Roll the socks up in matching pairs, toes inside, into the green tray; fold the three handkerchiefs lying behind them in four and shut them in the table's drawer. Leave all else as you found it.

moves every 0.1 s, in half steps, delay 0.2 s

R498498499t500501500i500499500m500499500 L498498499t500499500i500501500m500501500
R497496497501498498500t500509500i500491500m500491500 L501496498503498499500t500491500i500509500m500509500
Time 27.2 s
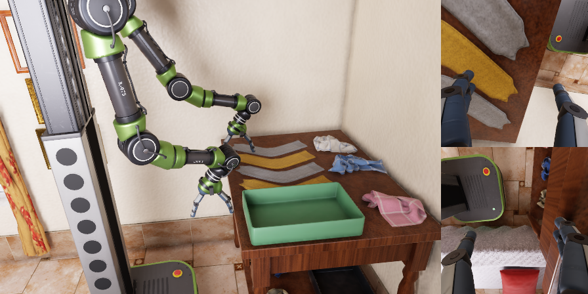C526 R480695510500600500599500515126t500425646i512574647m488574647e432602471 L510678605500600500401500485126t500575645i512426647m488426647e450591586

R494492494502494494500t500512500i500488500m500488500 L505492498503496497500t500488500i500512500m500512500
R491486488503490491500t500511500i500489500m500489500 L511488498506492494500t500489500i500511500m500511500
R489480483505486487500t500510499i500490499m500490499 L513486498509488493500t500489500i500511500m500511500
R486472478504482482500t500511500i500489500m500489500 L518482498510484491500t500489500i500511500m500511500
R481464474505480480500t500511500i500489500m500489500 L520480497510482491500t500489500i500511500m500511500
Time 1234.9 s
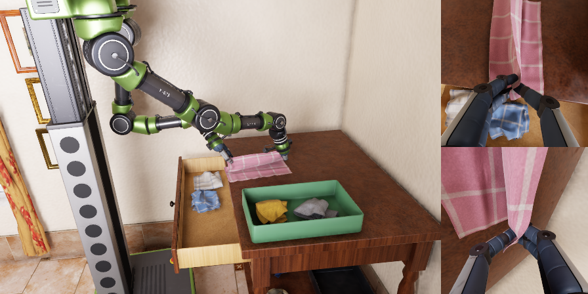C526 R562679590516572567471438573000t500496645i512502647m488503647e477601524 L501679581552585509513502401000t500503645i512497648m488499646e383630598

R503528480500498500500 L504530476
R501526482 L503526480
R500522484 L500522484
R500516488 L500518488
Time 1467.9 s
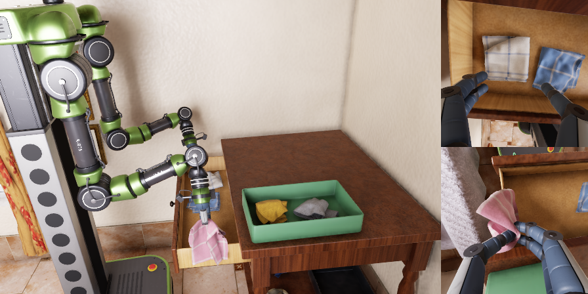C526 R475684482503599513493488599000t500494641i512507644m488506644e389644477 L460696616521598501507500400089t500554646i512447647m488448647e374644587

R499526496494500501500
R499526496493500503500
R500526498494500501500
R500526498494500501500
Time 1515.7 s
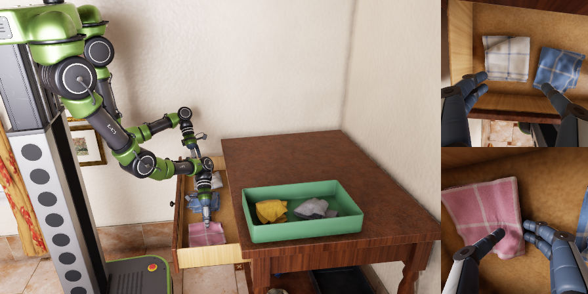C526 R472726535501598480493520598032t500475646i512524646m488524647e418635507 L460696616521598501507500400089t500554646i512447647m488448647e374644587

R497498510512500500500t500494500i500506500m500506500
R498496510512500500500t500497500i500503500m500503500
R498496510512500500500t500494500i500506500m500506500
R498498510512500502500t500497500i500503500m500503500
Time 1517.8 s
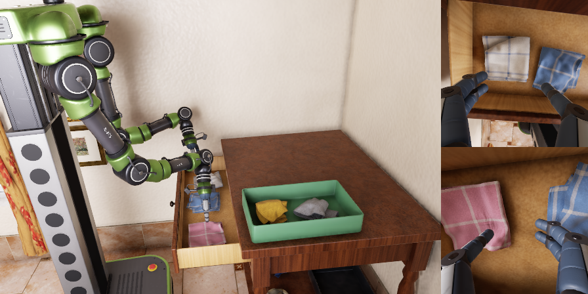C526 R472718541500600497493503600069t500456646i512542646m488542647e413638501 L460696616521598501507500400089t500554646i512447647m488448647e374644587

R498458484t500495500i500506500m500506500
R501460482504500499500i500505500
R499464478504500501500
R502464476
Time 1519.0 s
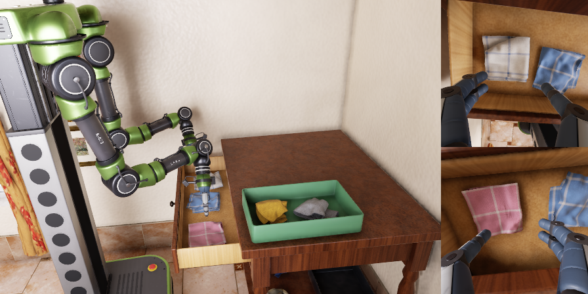C526 R473701530500600504493496600080t500451646i512548647m488548647e406642491 L460696616521598501507500400089t500554646i512447647m488448647e374644587

R501484466
R500488472
R501492482
hold
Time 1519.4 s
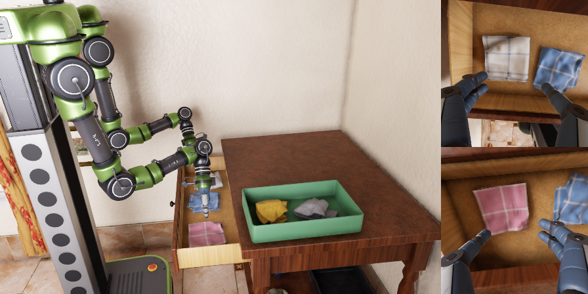C526 R473699524500600505493495600080t500451646i512548647m488548647e403643487 L460696616521598501507500400089t500554646i512447647m488448647e374644587

hold
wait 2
R497498504502496498500t500508500i500491500m500492500
R497498508503490496500t500511500i500488500m500489500
R494500513503484496500t500511500i500488500m500488500
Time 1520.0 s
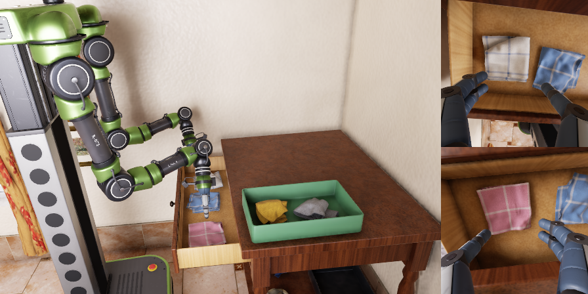C526 R473698523500600505493495600080t500451646i512548647m488548647e403643486 L460696616521598501507500400089t500554646i512447647m488448647e374644587

R494500515503478494500t500503500i500498500m500498500
R495502521503472492500t500514497i500489498m500489498
R494502523503466492500t500503500i500498500m500498500
R494504527503462490500t500515497i500488498m500488498
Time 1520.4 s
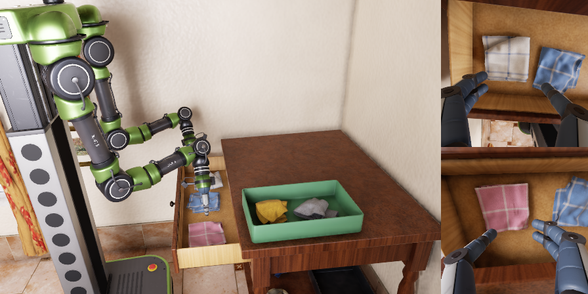C526 R473698524501600506486494599058t500462646i512537647m488537647e401643486 L460696616521598501507500400089t500554646i512447647m488448647e374644587

R493504529505460491500t500497501i500501501m500500501
R492506529505460491500
R492508529505460491500
R492508529506458489500m500502500
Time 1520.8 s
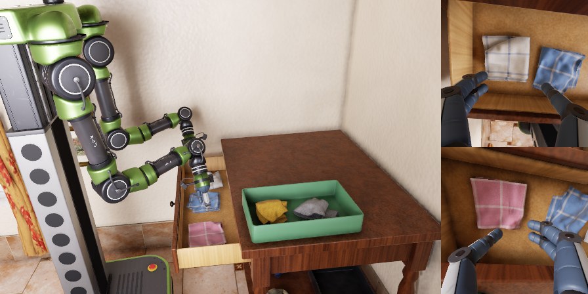C526 R472699529504600508467493594040t500472644i512529645m488529646e399644485 L460696616521598501507500400089t500554646i512447647m488448647e374644587

R492510527506458489500
R492510527506458489500
R494510527505458491500t500504500i500496500m500495500
R494510525505458491500t500505500i500495500
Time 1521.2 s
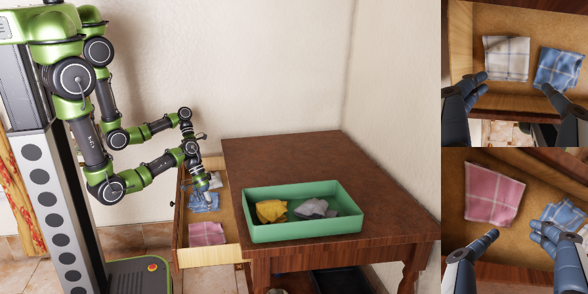C526 R471700533507599512447493585050t500466646i512533647m488533647e395644482 L460696616521598501507500400089t500554646i512447647m488448647e374644587

R494512525509460491500t500505500i500495500m500495500
R494512525511460492500t500501500i500499500m500499500
R492516523513460492500t500509498i500493499m500493499
R492518523513460492500t500503500i500498500m500498500
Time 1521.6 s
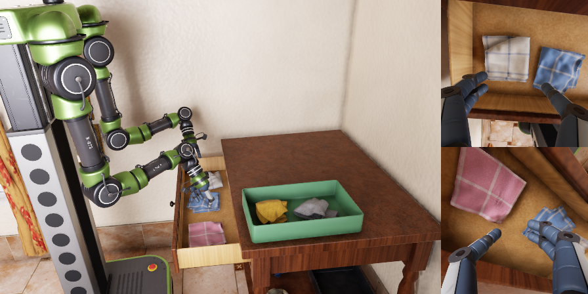C526 R471702538508598517429494570042t500470646i512529647m488529647e392644480 L460696616521598501507500400089t500554646i512447647m488448647e374644587

R494520523513460492500t500508498i500494499m500494499
R494522523515460494500t500498501i500501500m500501500
R495524521515460494500
R495526521515460494500
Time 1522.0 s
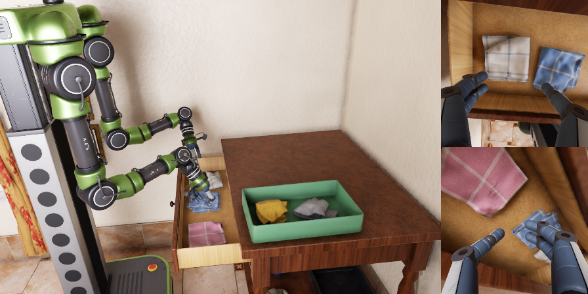C526 R470705542507596525416493553033t500475645i512525646m488525646e389644477 L460696616521598501507500400089t500554646i512447647m488448647e374644587

R493528521513460492500
R493530519513460492500
R495530519513462492500
R495528517513466494500
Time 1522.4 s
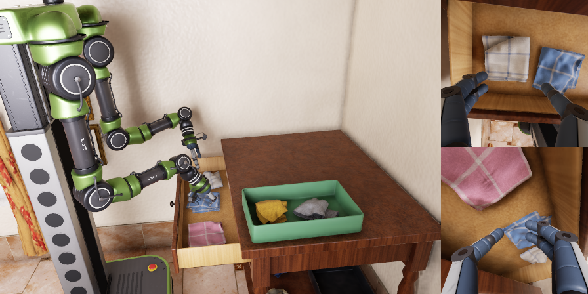C526 R469709546504594534406492533035t500473646i512526646m488526646e387644475 L460696616521598501507500400089t500554646i512447647m488448647e374644587

R498524516511470496500
R496520512509476495500
R498516510507480497500
hold
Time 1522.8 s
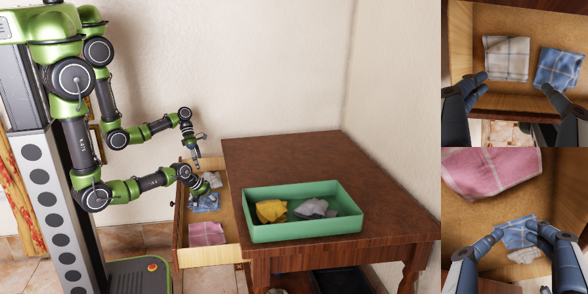C526 R468713549500592540401494514036t500473646i512526646m488526646e386644474 L460696616521598501507500400089t500554646i512447647m488448647e374644587

hold
R498500500502498498500
hold
hold
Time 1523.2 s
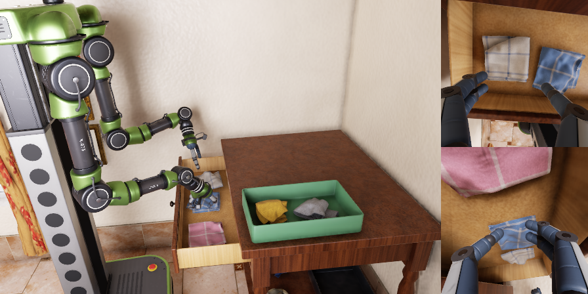C526 R468715550497591542400494505036t500473646i512526646m488526646e387644475 L460696616521598501507500400089t500554646i512447647m488448647e374644587

hold
L498498500500496500500t500496500i500503500m500503500
L498498502498492500500t500488500i500511500m500511500
L498500502498486500500m500511500
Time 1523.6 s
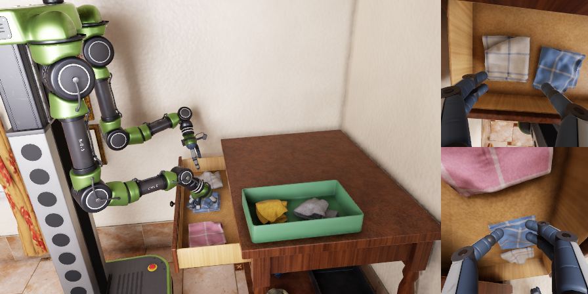C526 R468715550498590543400495505036t500473646i512526646m488526646e386644474 L460696616521598501507500400089t500554646i512448647m488448647e374644587

L497500504496482501500t500489500i500511500m500511500
L499500504496476501500t500492499
L499500506494472501500t500498500i500502500m500502500
L499502506494468501500t500491499i500507499m500507499
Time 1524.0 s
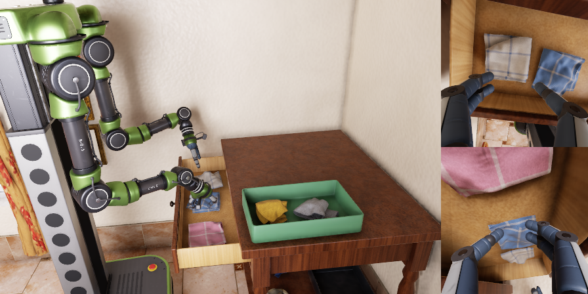C526 R468715550498590543400495505036t500473646i512526646m488526646e386644474 L460696616521598502514499401065t500541646i512459647m488459647e373644586

L501502508492466501500t500500501i500501500m500501500
L500504510492464499500t500501500
L502504510492462499500
L502506510494462501500
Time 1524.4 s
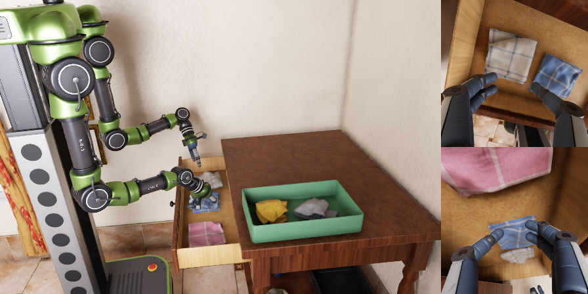C526 R468715550498590543400495505036t500473646i512526646m488526646e386644474 L460696618519598501530495405056t500536646i512463647m488463647e372644586

L502506510494462501500
L502508510494462501500
L502508510492462501500
L502508510492462501500
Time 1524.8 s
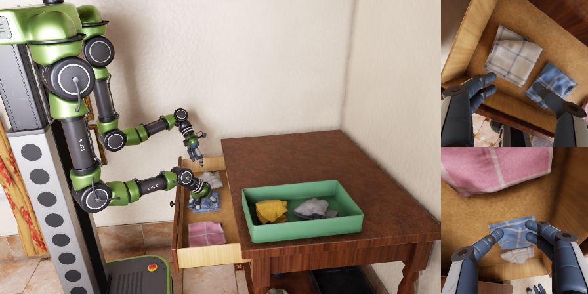C526 R468715550498590543400495505036t500473646i512526646m488526646e386644474 L461697619519598501549492413060t500539645i512462647m488462647e371644585

L504508513492462501500
L504510513492462501500
L504510513494462501500t500496500i500504500m500504500
L504510513494462499500i500504499
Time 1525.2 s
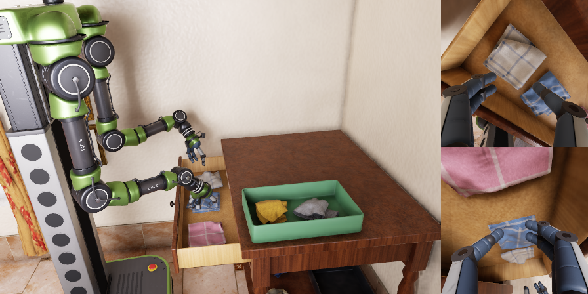C526 R468715550498590543400495505036t500473646i512526646m488526646e386644474 L461699621518598501566489426060t500539645i512462647m488462647e370644584

L504510513496462497500t500485497i500512498m500512498
L504512513499462496500t500496499i500503499m500503499
L504514513501462496500t500486497i500511498m500512498
L506514515503462496500t500505502i500497501m500497501
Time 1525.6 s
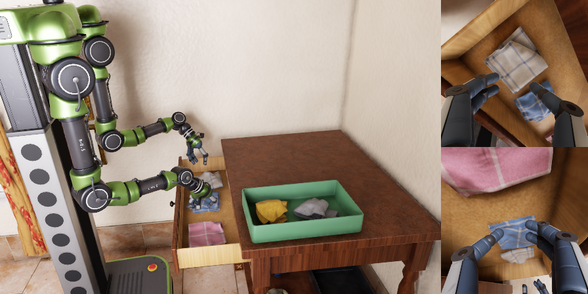C526 R468715550498590543400495505036t500473646i512526646m488526646e386644474 L462701623518598501580486441044t500530644i512469646m488469646e369644583

L508516515505462495500
L510518516505462495500t500508502
L512522516505462495500
L512522516505462495500
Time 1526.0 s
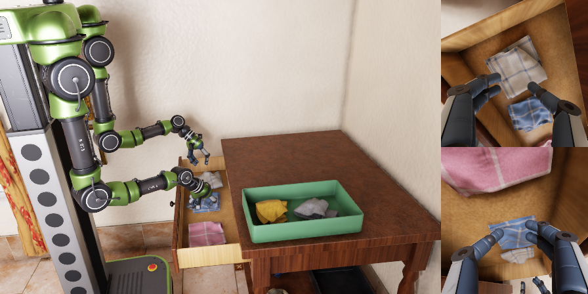C526 R468715550498590543400495505036t500473646i512526646m488526646e386644474 L464703626519598506590485458046t500532645i512469646m488469647e366644582

L514524516505462495500
L514524516505462495500
L515526519505462495500
L513526518503464494500
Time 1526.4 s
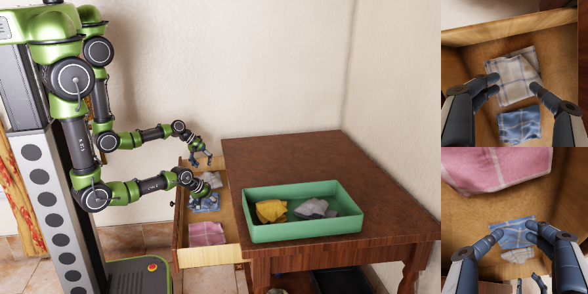C526 R468715550498590543400495505036t500473646i512526646m488526646e386644474 L466707629519597512596484477049t500534646i512467647m488468647e365644581

L514524516503468494500
L512522514503470494500
L510520512503474496500
L509516509503478496500
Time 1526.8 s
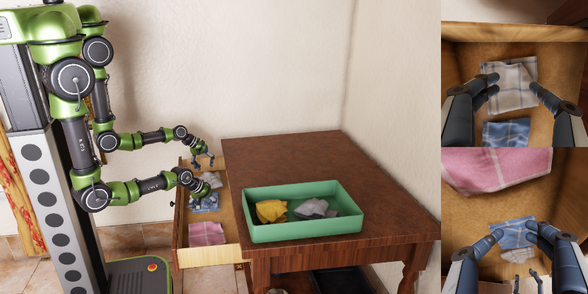C526 R468715550498590543400495505036t500473646i512526646m488526646e386644474 L468711632519597517598481495049t500534646i512467647m488468647e365644582

L507512509503484496500
L505508505502490498500
hold
hold
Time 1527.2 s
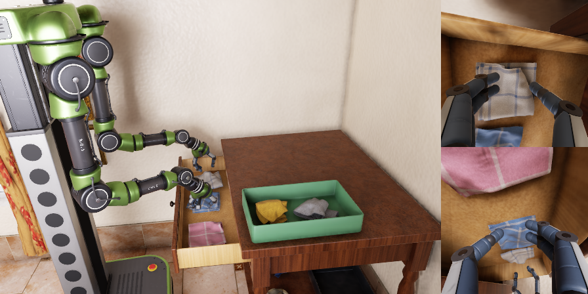C526 R468715550498590543400495505036t500473646i512526646m488526646e386644474 L469714633519596520598480506049t500534646i512467647m488468647e367644583

hold
hold
L502502500500498502500t500497500i500503500m500502500
L504504501499498504500t500494499i500504499m500504499
L510510502499498508500t500498500i500502500m500502500
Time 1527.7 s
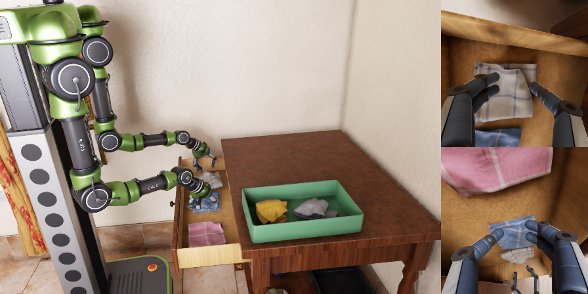C526 R468715550498590543400495505036t500473646i512526646m488526646e386644474 L470714634518596521598480508049t500534646i512467647m488468647e367644583

L514512502498496510500t500493498i500505499m500506499
L516516500498496510500t500501500i500500501m500500501
L516518500498496512500m500499500
L514518500498496512500
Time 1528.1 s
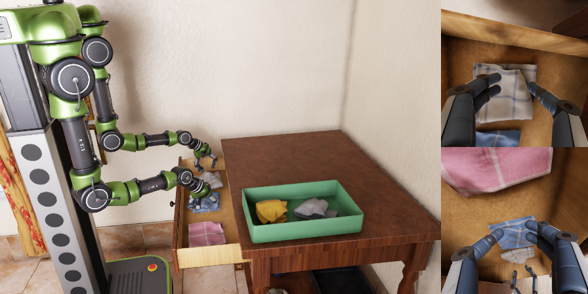C526 R468715550498590543400495505036t500473646i512526646m488526646e386644474 L471716634515597521598483509042t500529645i512470646m488471646e370644585

L512518502498496514500t500500501i500501500m500501500
L510518502496496512500t500496499i500504499m500504499
L508518501496496512500t500499500i500502500m500502500
L506518499496496512500
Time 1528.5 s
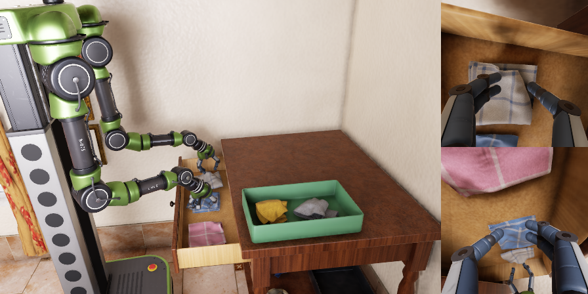C526 R468715550498590543400495505036t500473646i512526646m488526646e386644474 L473719634508598520599489511043t500530645i512470647m488470646e375644587

L506518499498496514500
L506518499498496514500
L504518499498496512500
L504514501498496510500
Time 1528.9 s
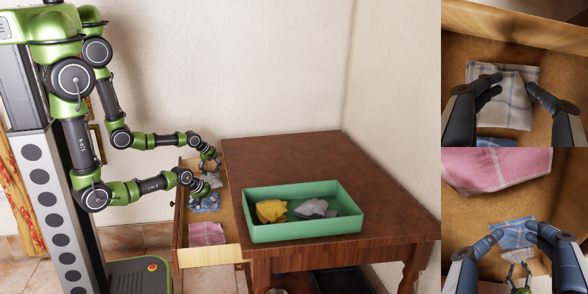C526 R468715550498590543400495505036t500473646i512526646m488526646e386644474 L475722634501598518599496514040t500529645i512472647m488472646e380644589

L500512500497496508500
L500506500
hold
hold
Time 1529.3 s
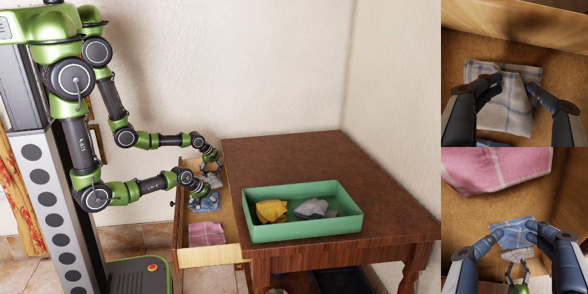C526 R468715550498590543400495505036t500473646i512526646m488526646e386644474 L475725634495598517599502516040t500529645i512472647m488472646e384644591

hold
Lt500497500i500503500m500503500
Li500504499
Lt500492498i500507498m500506499
Lt500489497i500509498m500508498
Lt500498501i500502501m500502501
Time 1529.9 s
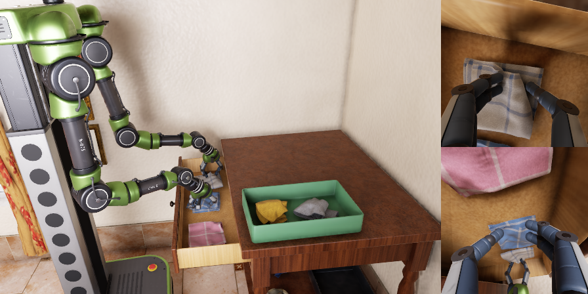C526 R468715550498590543400495505036t500473646i512526646m488526646e386644474 L475725634494598516599503517036t500527645i512474647m488474646e385644591

Lt500501501i500500501m500500501
Lt500498500i500503500m500503500
Lt500492498i500506498m500507498
L496500499i500506498m500507498
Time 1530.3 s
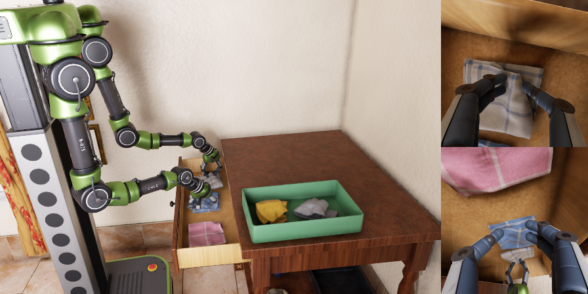C526 R468715550498590543400495505036t500473646i512526646m488526646e386644474 L475725634494598516599503517026t500522645i512479646m488478646e385644591

Lt500493498i500506498m500506498
Lt500495498i500505499m500505499
Lt500496499i500504500m500504500
Lt500497500i500503500m500504500
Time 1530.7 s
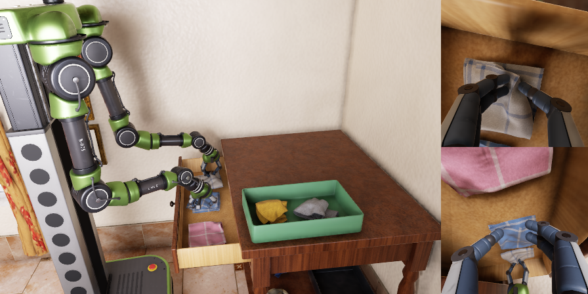C526 R468715550498590543400495505036t500473646i512526646m488526646e386644474 L475725634494598516599503517012t500514643i512485644m488485645e385644591

L496498497t500497500i500503500
Lt500497500i500503500m500503500
Lt500497500i500503500m500503500
Lt500497500i500503500m500503500
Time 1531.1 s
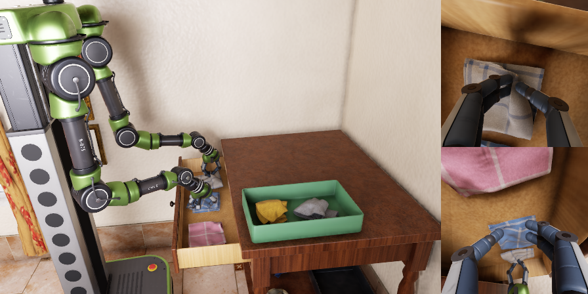C526 R468715550498590543400495505036t500473646i512526646m488526646e386644474 L475725634494598516599503517004t500510642i512489644m488489644e385644591

L498498500t500497499i500503499m500504499
Lt500497499i500503499m500504499
Lt500497499i500504499
L496498499
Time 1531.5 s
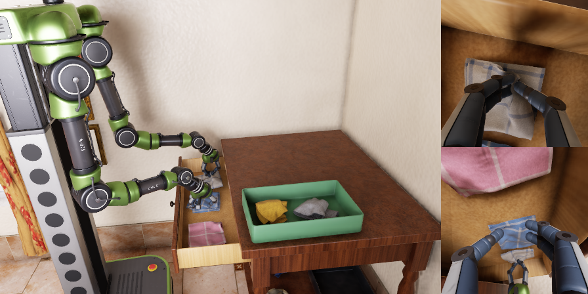C526 R468715550498590543400495505036t500473646i512526646m488526646e386644474 L475725634494598516599503517000t500507642i512492644m488492644e384644591

Lt500497499m500503499
Lt500496499
hold
Lm500503499
Li500504499
Lm500504499
hold
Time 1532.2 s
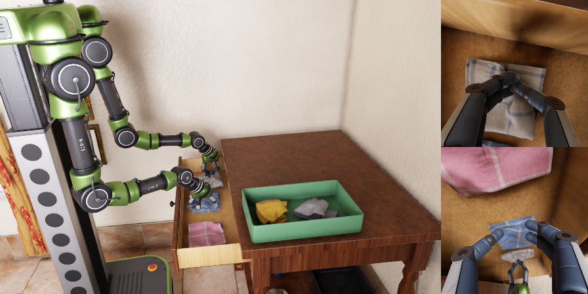C526 R468715550498590543400495505036t500473646i512526646m488526646e386644474 L474725634494598516599503517000t500507643i512493645m488493645e384644591

hold
L498496498t500495499
L496494497503500496500t500495498
L494490497503502494500i500505499
L492488497503502492500i500505498m500505498
L490486497502502490500t500495498
L490484497502502488500
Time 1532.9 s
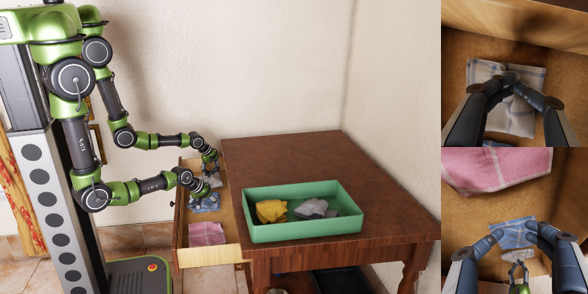C526 R468715550498590543400495505036t500473646i512526646m488526646e386644474 L474724634496598517599502516000t500506643i512493645m488493645e383644590

L490484497502502488500
L493484495502502488500
L491484495502502488500
L493484495502502488500
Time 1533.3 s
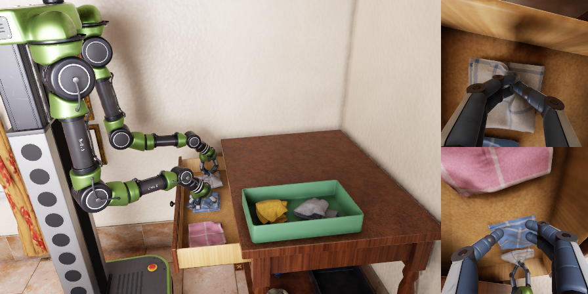C526 R468715550498590543400495505036t500473646i512526646m488526646e386644474 L473722634501598518599496515000t500507643i512493645m488493645e379644589

L491484495502502488500
L492484497502502488500
L493486495502502488500
L493486495504502488500
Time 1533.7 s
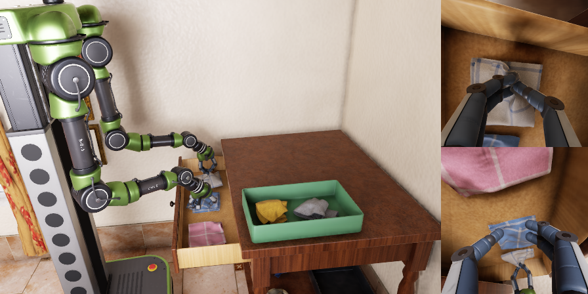C526 R468715550498590543400495505036t500473646i512526646m488526646e386644474 L472720633508598519598490514000t500507643i512493645m488493645e374644587

L495486495502502490500
L495486495502502490500
L494488497502502490500
L496490497
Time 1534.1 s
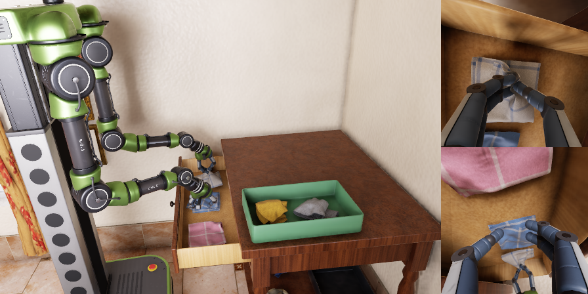C526 R468715550498590543400495505036t500473646i512526646m488526646e386644474 L471718632514597520598484513000t500507643i512493645m488493645e370644585

hold
L498496498
hold
hold
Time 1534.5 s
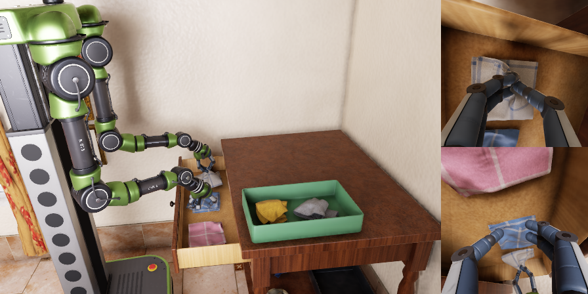C526 R468715550498590543400495505036t500473646i512526646m488526646e386644474 L471716632517596520597480512000t500507643i512493645m488493645e368644584

hold
L498498500500500498500
L500498500501502496500
L500496500501502494500
L500496500501502492500
L500496500501502492500
